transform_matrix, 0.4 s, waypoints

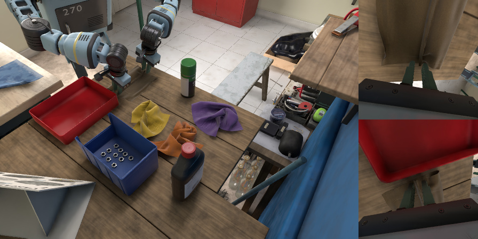R 564 -69 30, -26 -8 -96, -92 -28 28, 18. L 507 111 29, -27 -8 -96, -92 -28 28, 18. Base. Camera 1390 -309 750, -54 38 -75, 58 81 -1
right matrix: 0.293 -0.919 -0.264 0.564 -0.956 -0.281 -0.082 -0.069 0.001 0.276 -0.961 0.030; gripper: 0.018
left matrix: 0.294 -0.918 -0.267 0.507 -0.956 -0.282 -0.084 0.111 0.001 0.280 -0.960 0.029; gripper: 0.018
base: 0.000 0.000 0.000

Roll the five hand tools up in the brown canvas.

right matrix: 0.292 -0.945 -0.148 0.587 -0.956 -0.289 -0.047 -0.053 0.001 0.155 -0.988 0.050; gripper: 0.023
left matrix: 0.293 -0.946 -0.142 0.534 -0.956 -0.289 -0.049 0.115 0.005 0.150 -0.989 0.048; gripper: 0.021
